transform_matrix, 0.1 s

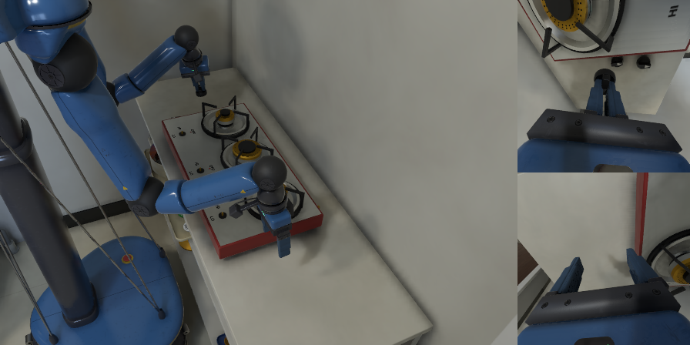R 443 -446 147, 11 -6 -99, 0 100 -6, 80. L 474 253 172, 21 23 -95, -93 34 -13, 11. Base. Camera 102 -1039 1007, 32 66 -68, 92 -40 4
right matrix: -0.994 0.002 0.107 0.443 -0.005 0.998 -0.064 -0.446 -0.107 -0.064 -0.992 0.147; gripper: 0.080
left matrix: -0.293 -0.932 0.212 0.474 -0.913 0.339 0.228 0.253 -0.284 -0.127 -0.950 0.172; gripper: 0.011
base: 0.000 0.000 0.000

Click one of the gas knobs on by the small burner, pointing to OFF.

right matrix: -0.994 0.001 0.110 0.443 -0.006 0.998 -0.064 -0.446 -0.110 -0.064 -0.992 0.147
left matrix: -0.561 -0.782 0.271 0.453 -0.767 0.615 0.185 0.228 -0.311 -0.104 -0.945 0.183; gripper: 0.000
